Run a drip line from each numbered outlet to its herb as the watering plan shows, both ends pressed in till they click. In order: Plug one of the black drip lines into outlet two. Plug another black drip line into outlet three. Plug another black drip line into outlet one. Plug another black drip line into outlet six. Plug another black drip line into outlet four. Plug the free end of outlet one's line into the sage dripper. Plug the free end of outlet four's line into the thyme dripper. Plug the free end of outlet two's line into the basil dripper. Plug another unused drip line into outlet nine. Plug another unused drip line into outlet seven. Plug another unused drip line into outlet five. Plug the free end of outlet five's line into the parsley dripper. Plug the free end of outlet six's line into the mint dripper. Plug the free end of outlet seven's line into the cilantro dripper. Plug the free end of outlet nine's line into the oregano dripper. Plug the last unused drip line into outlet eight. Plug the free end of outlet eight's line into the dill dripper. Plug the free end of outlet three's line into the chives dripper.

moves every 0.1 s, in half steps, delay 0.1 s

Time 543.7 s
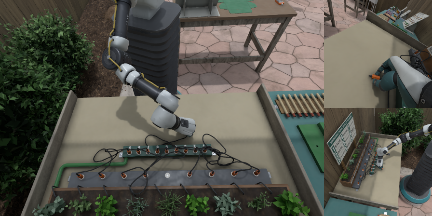C556 R522684345501598518600500496003t515534625i516561626m507544570r491540562l479539556e448616394

R501498496516500501500
R501498494522500501500t500497500i500502500r500500501l500500501
R501500494524500501500i499500500m500500502r500500502l500500502
R501498496522500503500
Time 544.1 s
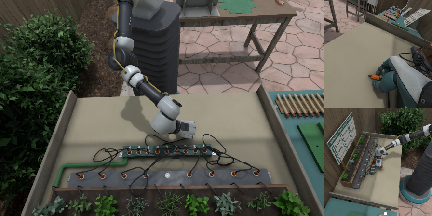C556 R521685344500595530600501496009t515530624i516564625m507544571r491540563l479539557e455616393

R502498502516500501500i499500500r500500502l500500502
Rm499499501
hold
hold
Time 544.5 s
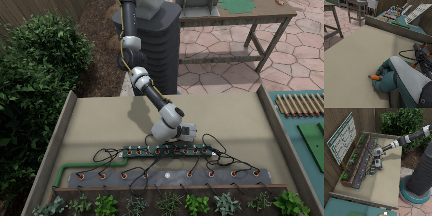C556 R522685344500592539600502496009t515530624i515564625m506544574r491540565l479539559e464615392

hold
Rr499500501
R499494504
hold
hold
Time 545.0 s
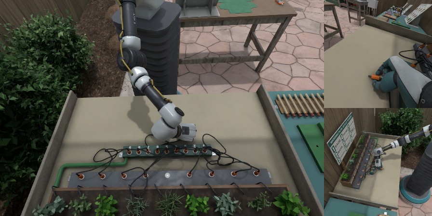C556 R522685344500592539600502497009t515530624i515564625m506543574r490540566l479539559e464615392

hold
R500498502
R500500502t500505500i500495500
R502500502
